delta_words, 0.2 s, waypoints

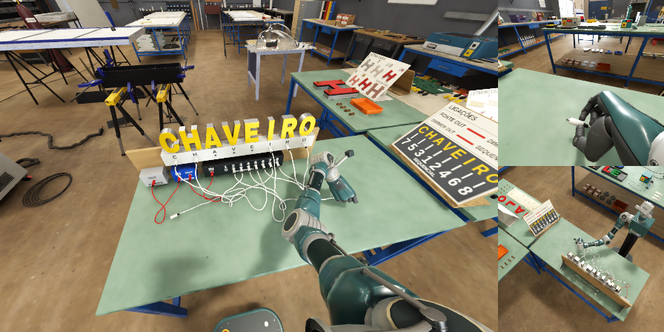R 443 623 414, 57 81 15, 24 1 -97, 1, tips 17 34 106, 19 56 108, 6 44 64, -10 42 58, -21 41 52. Base. Head -11 46. Camera 666, 0 72 69, 100 0 0

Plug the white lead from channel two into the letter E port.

R right 2 down 1 away 1 tipaway 0 close 1t500503498i501496498m500500500r500500500l501500500 B487518500 E500500
